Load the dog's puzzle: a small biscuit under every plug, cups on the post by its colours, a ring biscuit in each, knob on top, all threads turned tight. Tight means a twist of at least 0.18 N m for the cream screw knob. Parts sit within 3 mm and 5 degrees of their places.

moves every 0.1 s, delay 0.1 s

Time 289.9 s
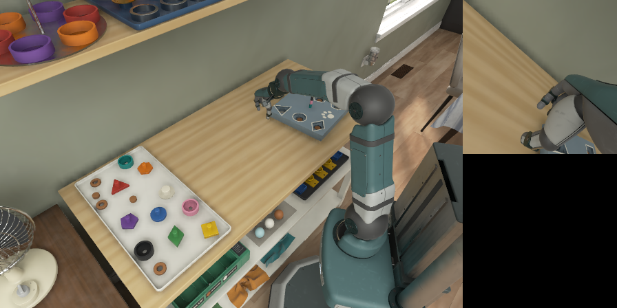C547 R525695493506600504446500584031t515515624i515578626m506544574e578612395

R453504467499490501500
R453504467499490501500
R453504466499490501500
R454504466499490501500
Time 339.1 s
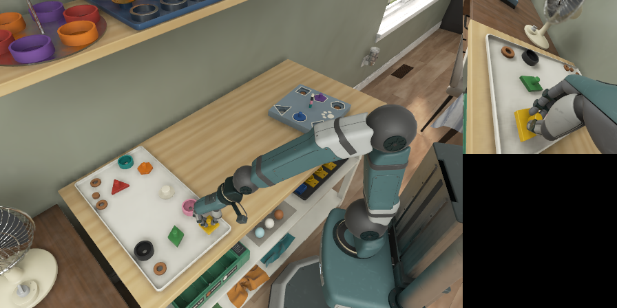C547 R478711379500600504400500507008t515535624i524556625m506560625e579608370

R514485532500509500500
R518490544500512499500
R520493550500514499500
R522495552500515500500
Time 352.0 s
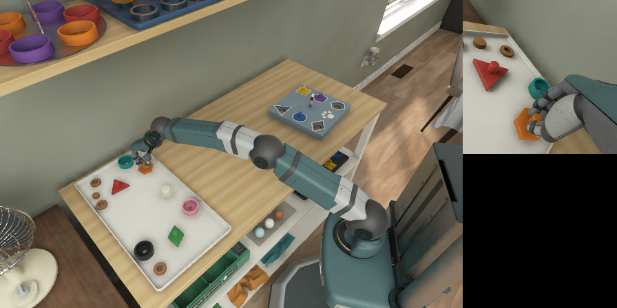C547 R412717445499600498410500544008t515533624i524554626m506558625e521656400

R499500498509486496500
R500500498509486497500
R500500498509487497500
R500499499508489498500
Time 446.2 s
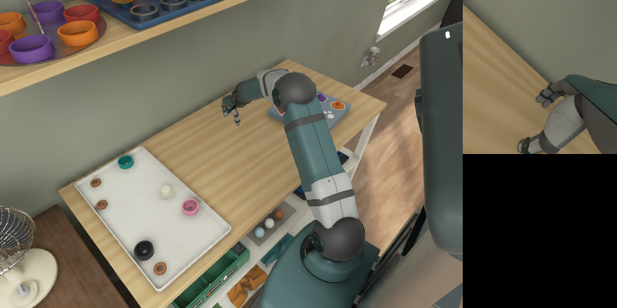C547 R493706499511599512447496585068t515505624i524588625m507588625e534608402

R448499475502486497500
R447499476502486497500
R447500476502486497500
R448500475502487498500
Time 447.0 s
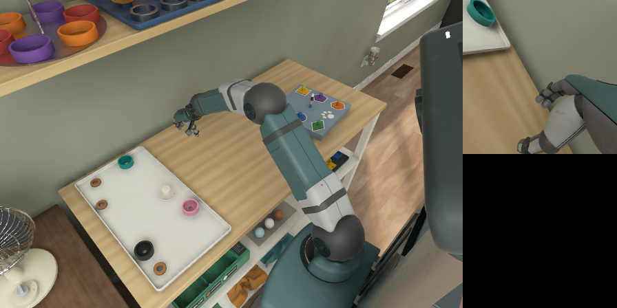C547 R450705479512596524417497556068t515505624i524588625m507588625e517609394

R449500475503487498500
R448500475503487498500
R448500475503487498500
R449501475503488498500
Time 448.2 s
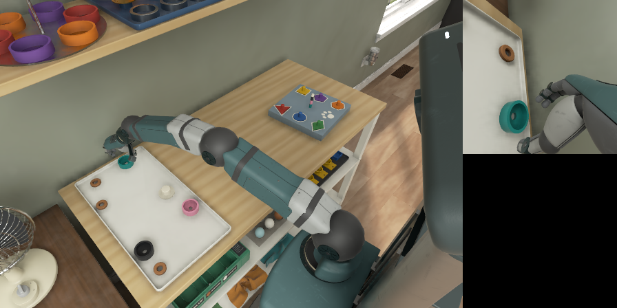C547 R393710452505592538401500512068t515505624i524588625m507588625e490635384

R499500499500500501500
hold
hold
R500506500t500503501
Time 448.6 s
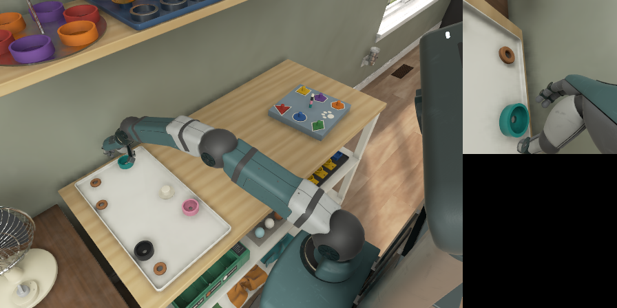C547 R392710452504592539401500512068t515505624i524588625m507588625e489636384

R500513500t500507501i500498500m500498500
R500518499t500502500m500497500
R500517499t500504500m500498500
R500513500t501507499i500497500m500496499
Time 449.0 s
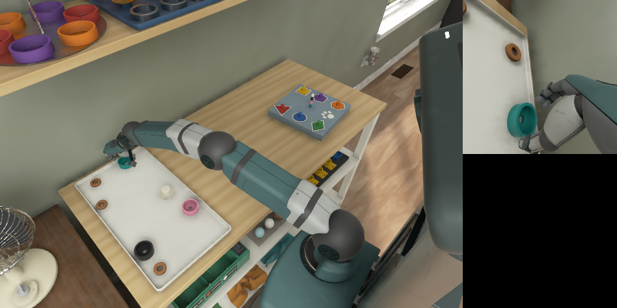C547 R392716452504592539401500512062t515509625i524586625m507586625e489638385

R500509500t500499500i500499500m500499500
R500505500
Ri500501500m500501500
hold
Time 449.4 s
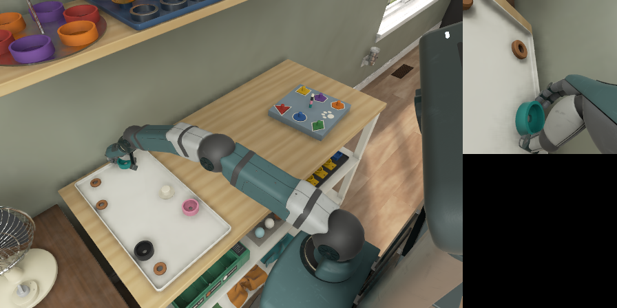C547 R392719452504592539401500512060t515510624i524585625m507585625e488641385

Rm500501500
Rt500505500i500495500m500495500
hold
Rm500495500
Rt500504500i500495500m500495500
Rt500499500i500495500m499500500
Rt501500500i500499500
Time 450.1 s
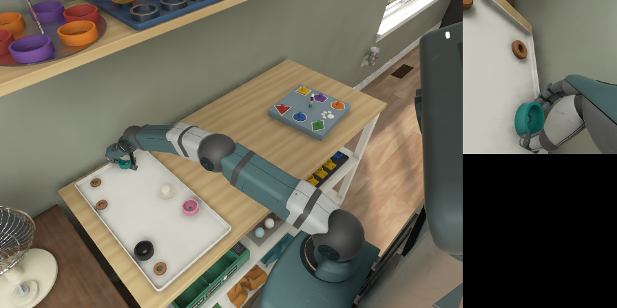C547 R392719452504592539401500512053t515512625i524580626m507580625e488641385

Rt500505500m500499500
Rt501511499i499498499m500496499
Rt501512499i499496499m500495499
Ri499495499m500495499
R501498501t500510499i500493500m500493499
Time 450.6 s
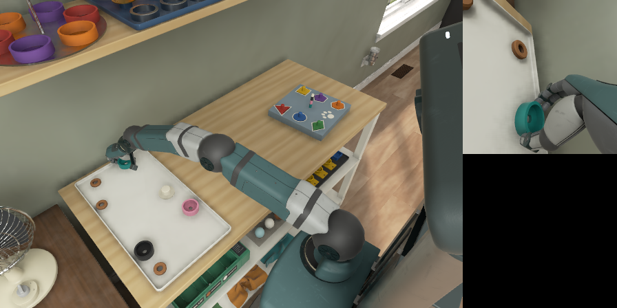C547 R392719452504592539401500512052t515514624i524580625m506580625e488641385

R508492503500501500500
R517485507500502500500m500494499
R530482512500504500500t500511499
R542484517500505500500
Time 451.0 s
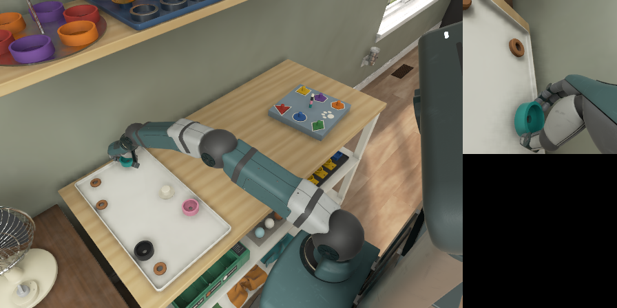C547 R395716453505592539401499513051t515513624i524579626m506579625e490635385

R548487519500506499500
R550489521499507499500
R550491521499508500500
R551492521500508500500
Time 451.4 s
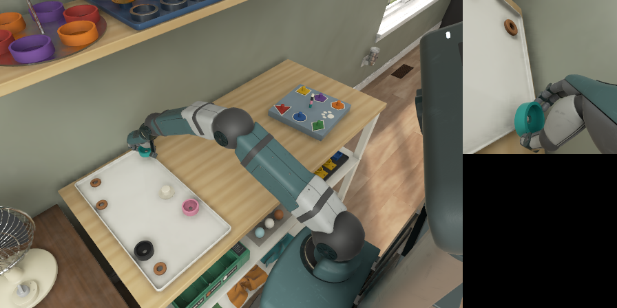C547 R415710461508592538402500522051t515513624i524579626m506579625e499620387

R551492522500508499500
R551493522500508499500
R551493522500508499500
R551493522500508500500
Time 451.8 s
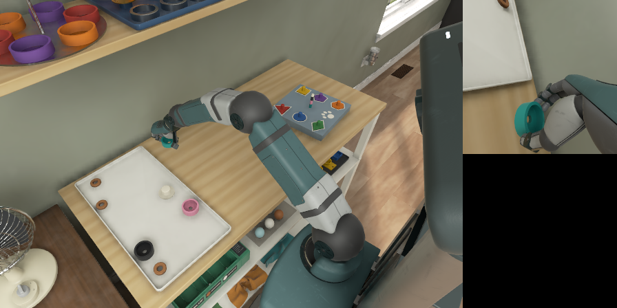C547 R436707470513592537406500534051t515513624i524579626m506579625e510611389

R551493521500509500500
R551493521500509500500
R552493522500509499500
R552493522500509499500
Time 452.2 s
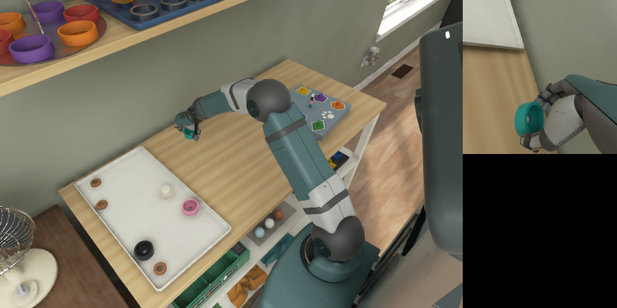C547 R458704478517592535411499545051t515513624i524579626m506579625e519605391

R552493522500509499500
R551493522500509500500
R552494522500510500500
R552493522500509500500
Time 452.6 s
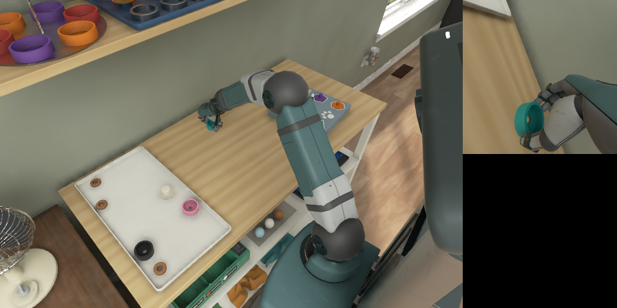C547 R480701487522592532418500557051t515513624i524579626m506579625e528601393

R552492522500509499500
R552493521500509500500
R552493521500510500500
R552493522500509500500
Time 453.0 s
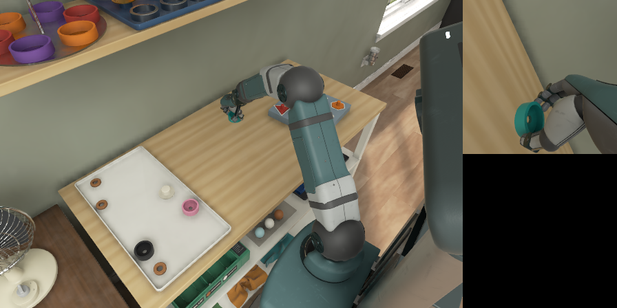C547 R501698496526592529427500568051t515513624i524579626m506579625e537600395

R552493522500509500500
R552494521500509500500
R552493521500509500500t502511499i499494499
R552493521500509500500
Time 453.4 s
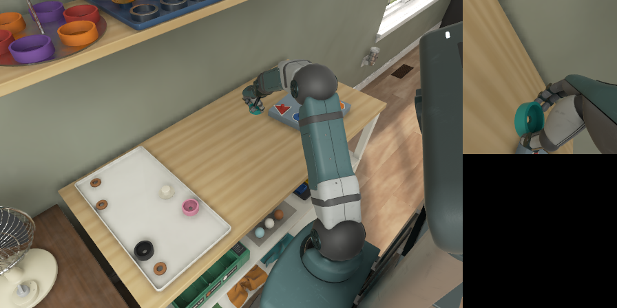C547 R523695505530592525437500578051t515513624i524579626m506579625e545600398

R552493521500509500500
R552493521500508499500
R552493521500508499500
R552493521500508500500
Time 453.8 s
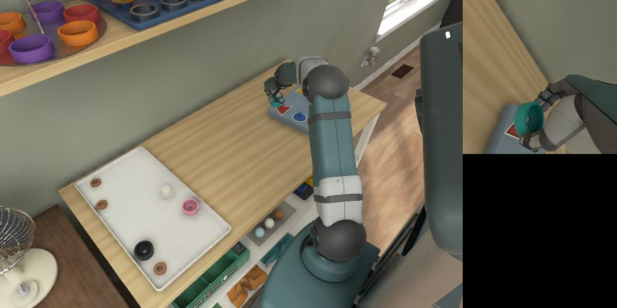C547 R545692514533592520448500585051t516513624i524579625m506579625e552603402

R552494520500508500500
R552496520501508500500
R551498520501507500500
R547500519500507500500
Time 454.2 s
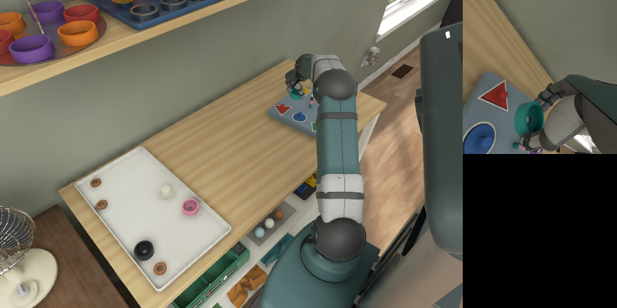C547 R567689523535592516458500591051t516513624i524579625m506579625e560610407

R536504514500505500500
R524507509501503499500t500511499
R512505504
R504502501
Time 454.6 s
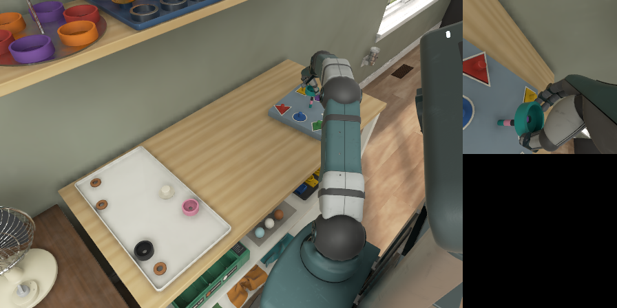C547 R583691529536592513466500594051t516513624i524579625m506579625e566618412

R501500500
hold
hold
R500502500
R500504499
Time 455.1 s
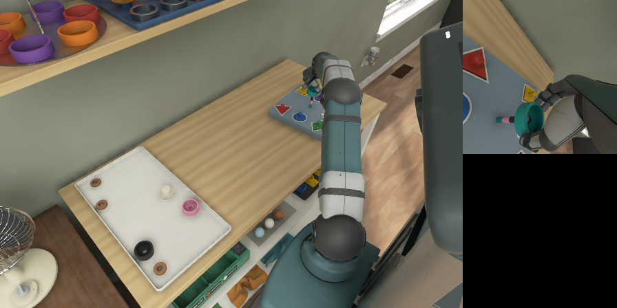C547 R584692530537592513466500594051t516513624i524579625m506579625e567618412

R500511499
R500517500
R500522500
R500523500
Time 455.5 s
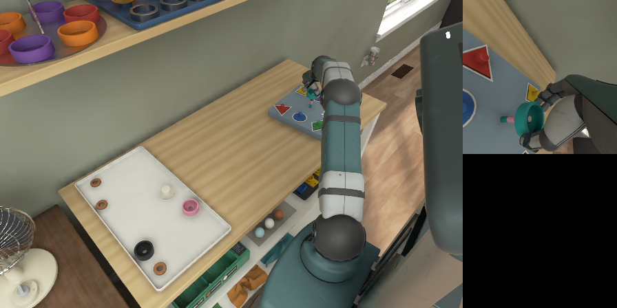C547 R584696530537592513466500594051t516513624i524579625m506579625e567620413

R500523500t499511499i499495500
R500523500
R500520500
R500517499
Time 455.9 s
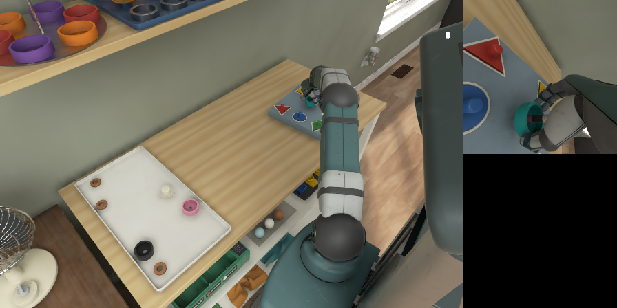C547 R584706530537592513466500594051t515513624i524579626m506579625e567624415

R500510500
hold
hold
hold
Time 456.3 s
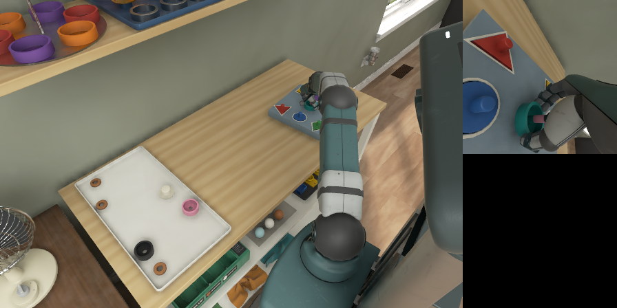C547 R584711530537592514466500594051t515513624i524579626m506579625e567626416

R500501500t500506500i500497500m500498500
Rt500499500i500499500m500499500
Rt500498500i500502500m500502500
R499499499t500496500i500504500m500504500
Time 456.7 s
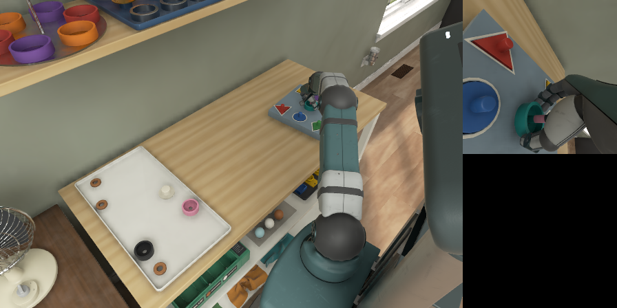C547 R584711530537592514466500594052t515512625i524579626m506580625e567626416

R495491496500500501500t500494500i500508500m500508500
R487481492
R474479484500499502500t500497500
R462483476499498503500i500501500
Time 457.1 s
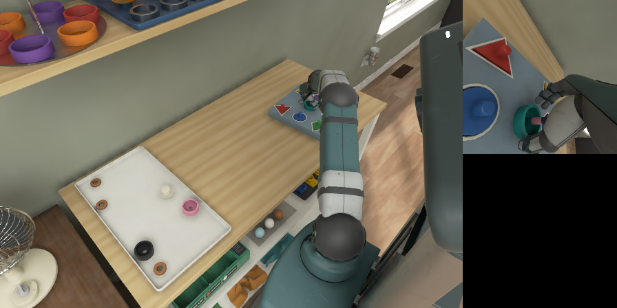C547 R581707528536592514466499594064t515507625i524586626m506586625e566622414

R456488472499497503500
R453493470499497504500
R452497470499497504500
R452499470499497504500
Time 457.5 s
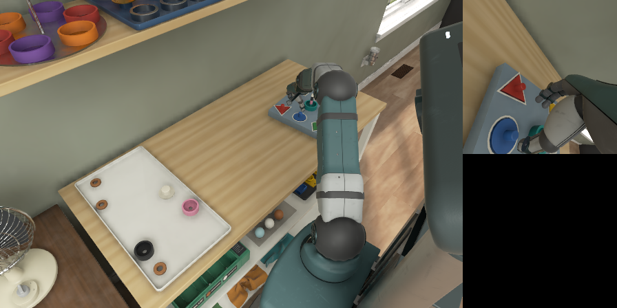C547 R563702517531594515462498593067t515506625i524587626m506588625e559609406

R452500470499496504500
R452501470498496504500
R451501470498496504500
R451501470498495504500
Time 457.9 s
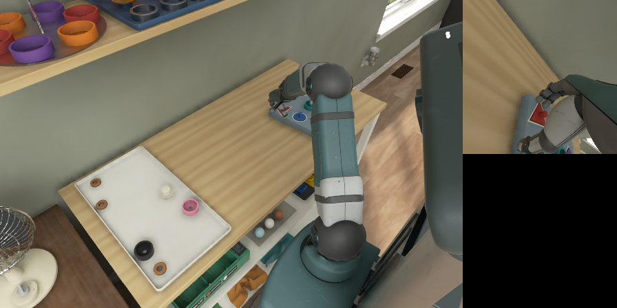C547 R543702503525596515457497590067t515506625i524587626m506588625e552601399

R451500471498495503500
R451500470498495504500
R452501470499495504500
R451501470498494503500
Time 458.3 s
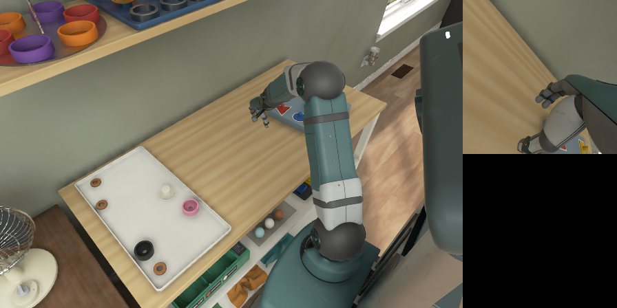C547 R522702491519597514451497587067t515506625i524587626m506588625e545596393

R451501470498494503500
R451501470498494504500
R451500470498494504500
R451500470497494503500
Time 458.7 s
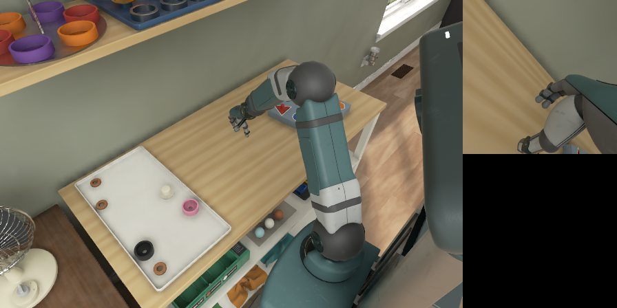C547 R502703478513598514444496583067t515506625i524587626m506588625e538593387

R451501470497494503500
R451501470498494503500
R450501469498494503500
R450501469497493503500
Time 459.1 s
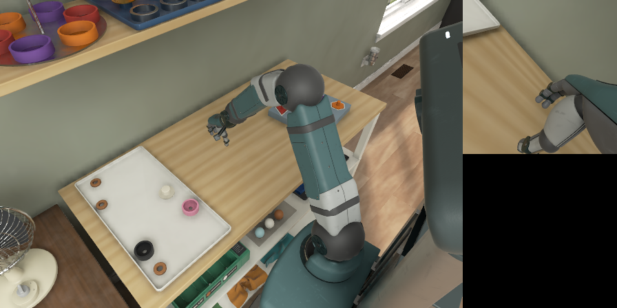C547 R482703465508599511437496577067t515506625i524587626m506588625e532592383

R450501469497494503500
R451500470497494503500
R451500469497494502500
R451501469497494502500
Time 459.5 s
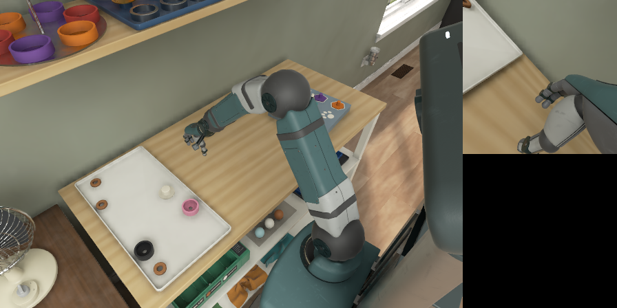C547 R461703452503600508430496571067t515506625i524587626m506588625e524593379

R451501469497494503500
R451501469497494503500
R451501469497494502500
R451501470497495502500
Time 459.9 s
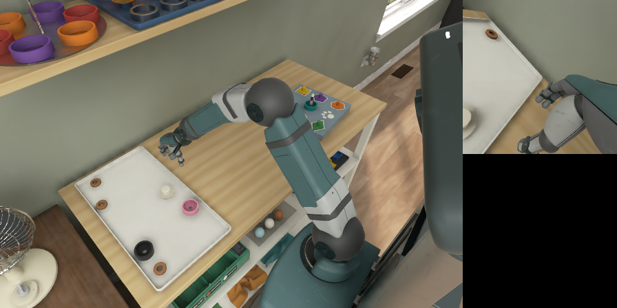C547 R440704439499600504424497565067t515506625i524587626m506588625e516596376

R451501469497495502500
R452501469497495502500
R452501469497496502500
R451502469497496502500
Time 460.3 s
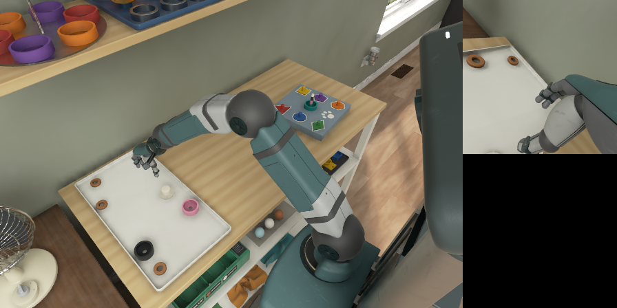C547 R420704426497600499419498559067t515506625i524587626m506588625e506601373

R451503470497496502500
R453504470497496501500
R454506470497496501500
R457508473498497502500
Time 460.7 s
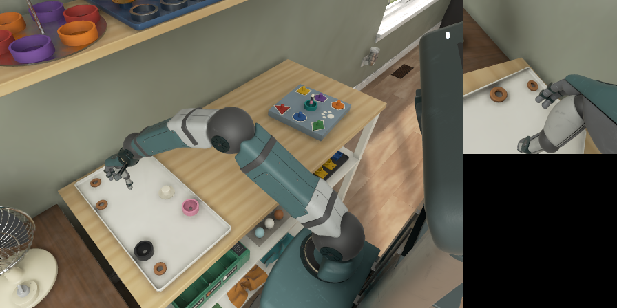C547 R399705413496600494416500553067t515506625i524587626m506588625e496610370

R466509478499497501500
R477509484499498501500
R488505492500499501500
R496502497
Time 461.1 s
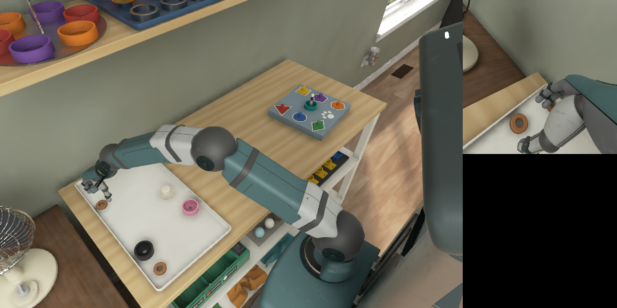C547 R384709404495600491413500550067t515506625i524587626m506588625e488620367

hold
R501500500500500500500
R500501500t501505500i500496500m500494500
R500508500t501511500i500489500m500488500
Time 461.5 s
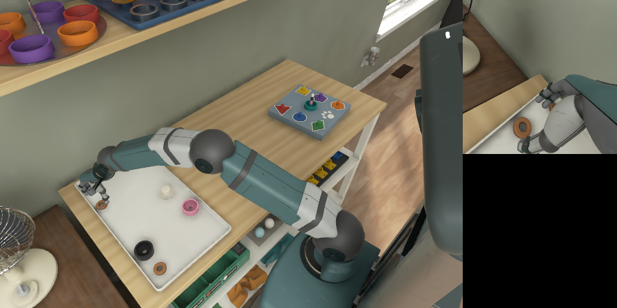C547 R383710403495599491413500549067t515506625i524587626m506588625e487621367

R500516500t500511500
R501521500t500503500i500499500m500499500
R500521500t500502500i500497500m500498500
R500516500
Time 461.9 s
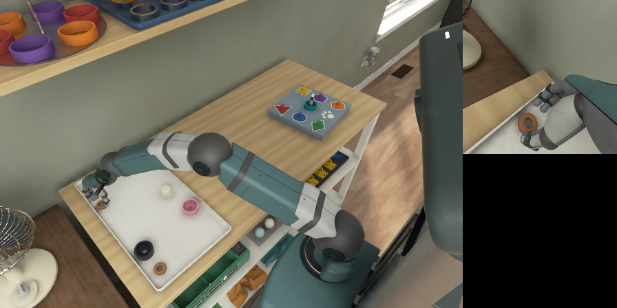C547 R383717403495599491413500549049t515515625i524579626m506578626e486624367

R500511500t500505499i500494499m500495499
Rt500501500i500498500m500499500
R501502501t500506499i500497499m500497499
Rt500500501i500501500m500501500
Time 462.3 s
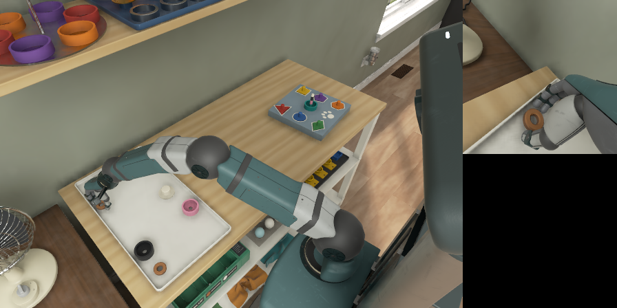C547 R383721403495599491413500549043t515517624i524575625m506575625e485626368

R500500500t500500501
Rt500504500i500496500m500496500
Rt500506499m500496500
Rt500507499
Ri500496500m500496500
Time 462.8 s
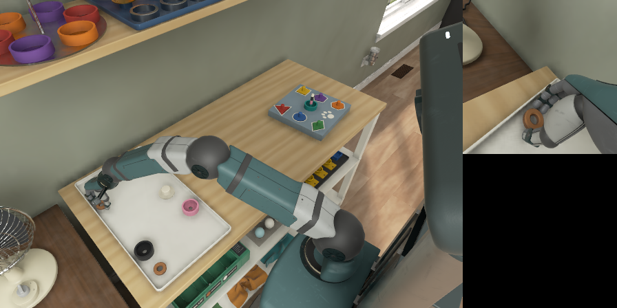C547 R383721403495599491413500549035t515522624i524572625m506572625e485627368

Rt500499500i500501500
Rt500499500i499500500m501500500
Rt500505499i499499500m501500500
Rt501507499i500498500
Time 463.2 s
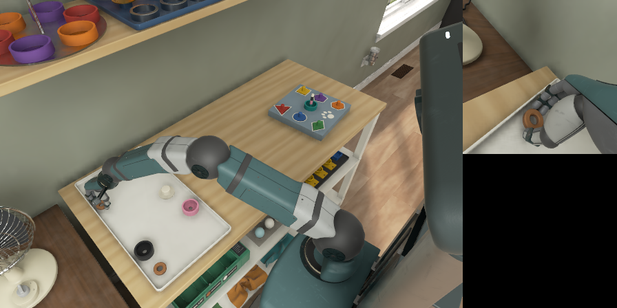C547 R383721403495599491413500549034t515522624i524571625m506571625e485626368

R502499501t500504500
R508492505500501500500i500497499m499497499
R516485510500503500500t500503499
R529482518500505500500t500504499i500497499
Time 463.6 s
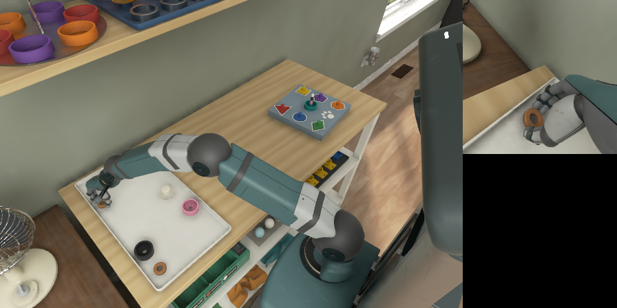C547 R385719405495599491414500550032t515524624i524570625m506571625e485625368

R540484525500506500500t500505499m500498500
R546487529500507500500
R547490529500508500500t501505499i499497500
R547492530500508499500t501506499m500498499
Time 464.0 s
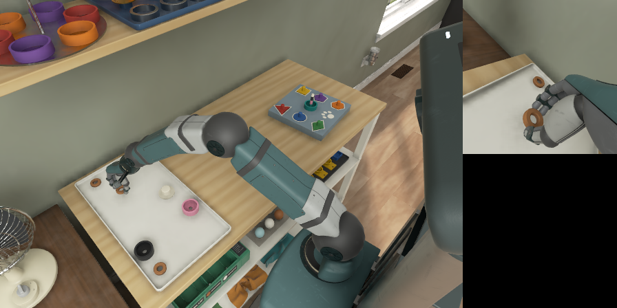C547 R402712415493599492419499558030t515524624i524570625m506570625e494612371

R548493531500508499500m500497499
R548494531500509499500
R548494531500509499500i500496499
R548494531500509499500
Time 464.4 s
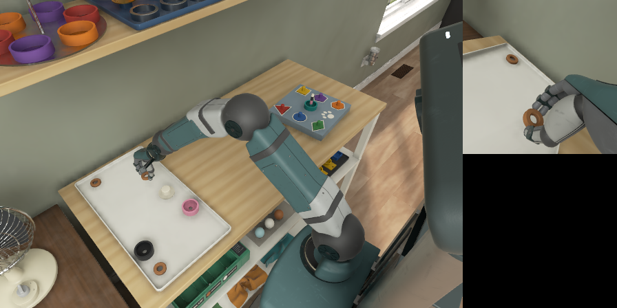C547 R422709428493599493427500568029t515525624i523569625m506569625e505603374

R549494531500510500500
R549494531500510500500
R549493531500510499500
R549494531500510499500
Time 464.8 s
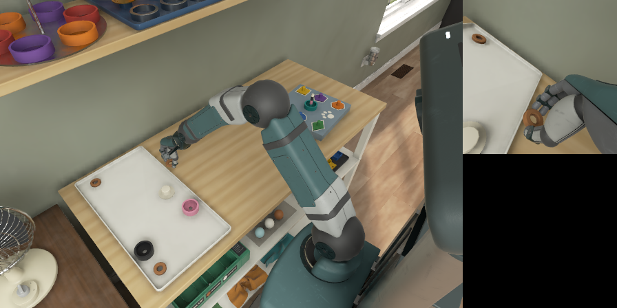C547 R443707441492599494438500578029t515525624i524568625m506569625e515597377

R549494531500510499500
R549494531500511500500
R550494531500511500500
R550493532500511500500
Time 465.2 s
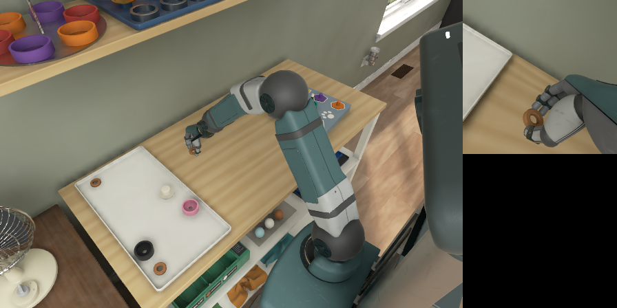C547 R463704453491599495451500587028t515525624i524568625m506569625e524594380

R550494531500511499500
R550494531500511499500
R549494531500511499500
R549494531500511500500
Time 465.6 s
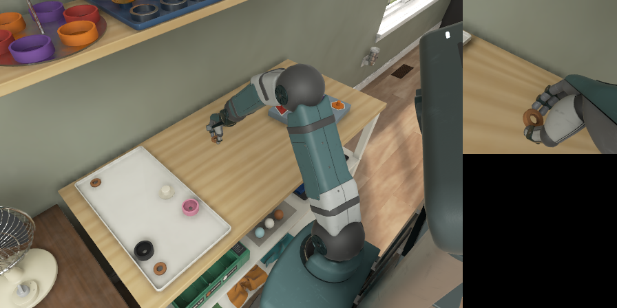C547 R484701467490599496466500594028t515525624i524568625m506569625e533592383

R550494531501510500500
R550494530501510499500
R550494530500510500500
R550494530500510500500
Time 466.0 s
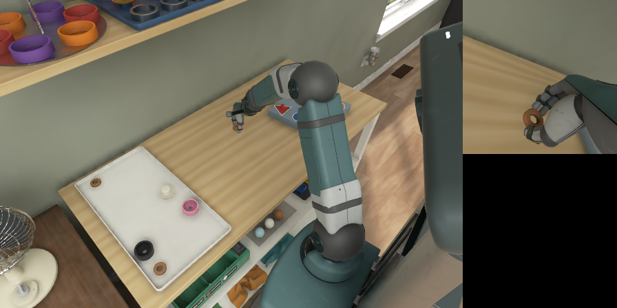C547 R504699479490599498481500598028t515525624i524568625m506569625e540592387

R550493531500510500500
R550494530500510500500
R550494530500509500500
R550494530500509500500
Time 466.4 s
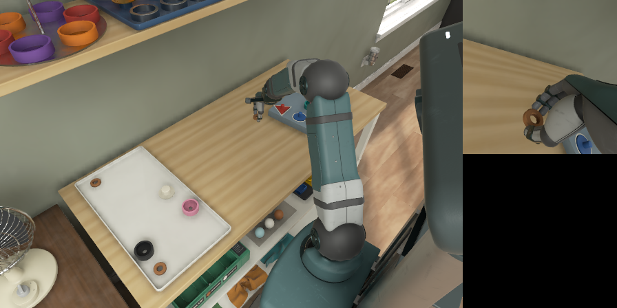C547 R525696493490599499496500600028t515525624i524568625m506569625e547594391

R550494530500509500500
R550494530501509500500
R549493530501508500500
R549494529500508499500
